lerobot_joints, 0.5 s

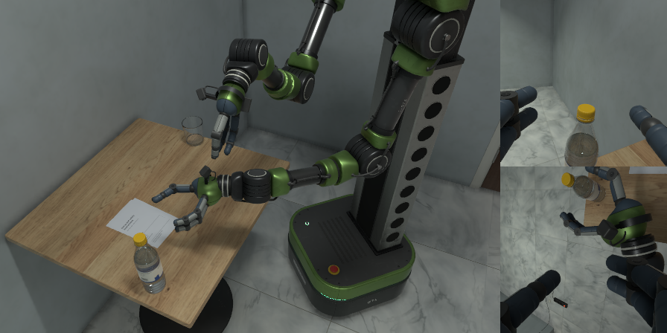R joints -40 40 97 11 -67 164, 610 248 408, 39 33 -86, -47 -73 -49, 45, tips 0 -32 146, 12 30 147, -12 30 147. L joints 4 9 90 71 -27 21, 756 257 259, 95 32 0, 32 -95 0, 92, tips 0 55 146, 12 -54 146, -12 -54 146. Torso joints 604. Camera 764 980 1031, -22 -71 -67, -95 32 -3
{"right_j1.pos": -40.0, "right_j2.pos": 39.8, "right_j3.pos": 97.1, "right_j4.pos": 10.7, "right_j5.pos": -67.4, "right_j6.pos": 164.2, "right_grip.pos": 36, "right_thumb_x.pos": 0.0, "right_thumb_y.pos": -31.9, "right_thumb_z.pos": 145.7, "right_index_x.pos": 11.5, "right_index_y.pos": 30.4, "right_index_z.pos": 146.7, "right_middle_x.pos": -11.5, "right_middle_y.pos": 30.4, "right_middle_z.pos": 146.7, "left_j1.pos": 3.8, "left_j2.pos": 9.0, "left_j3.pos": 90.4, "left_j4.pos": 70.9, "left_j5.pos": -26.5, "left_j6.pos": 21.2, "left_grip.pos": 73, "left_thumb_x.pos": 0.0, "left_thumb_y.pos": 55.2, "left_thumb_z.pos": 145.7, "left_index_x.pos": 11.5, "left_index_y.pos": -53.5, "left_index_z.pos": 146.4, "left_middle_x.pos": -11.5, "left_middle_y.pos": -53.5, "left_middle_z.pos": 146.4, "t1.pos": 604.3}

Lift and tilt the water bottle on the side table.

{"right_j1.pos": -40.0, "right_j2.pos": 39.4, "right_j3.pos": 97.0, "right_j4.pos": 10.7, "right_j5.pos": -66.9, "right_j6.pos": 164.1, "right_grip.pos": 36, "right_thumb_x.pos": 0.0, "right_thumb_y.pos": -32.4, "right_thumb_z.pos": 145.8, "right_index_x.pos": 11.5, "right_index_y.pos": 30.8, "right_index_z.pos": 146.8, "right_middle_x.pos": -11.5, "right_middle_y.pos": 30.8, "right_middle_z.pos": 146.8, "left_j1.pos": 3.9, "left_j2.pos": 9.0, "left_j3.pos": 89.8, "left_j4.pos": 72.0, "left_j5.pos": -26.4, "left_j6.pos": 20.1, "left_grip.pos": 73, "left_thumb_x.pos": 0.0, "left_thumb_y.pos": 55.5, "left_thumb_z.pos": 145.4, "left_index_x.pos": 11.5, "left_index_y.pos": -53.8, "left_index_z.pos": 146.4, "left_middle_x.pos": -11.5, "left_middle_y.pos": -53.8, "left_middle_z.pos": 146.4, "t1.pos": 552.9}
